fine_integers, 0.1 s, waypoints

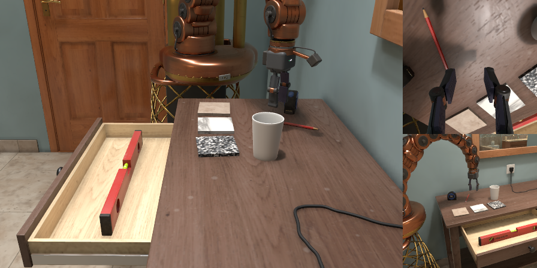R 583 238 894, 1 1 -100, 78 -62 0, 42. Camera 1562 37 1230, -91 -1 -41, -1 100 0
58266,23756,89384,-28276,-13597,-261,4183

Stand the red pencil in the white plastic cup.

57554,26634,89244,-27851,-14441,-179,4183
